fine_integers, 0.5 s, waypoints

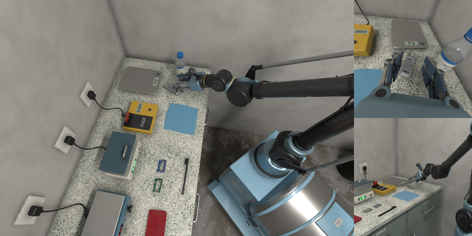R 835 226 77, 75 38 -55, 45 -89 0, 60. Camera 333 595 843, 38 -28 -88, -57 -82 1
83526,22618,7651,-25149,-5925,-13565,5965

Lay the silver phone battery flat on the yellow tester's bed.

84204,23237,6379,-25195,-5921,-13550,5065
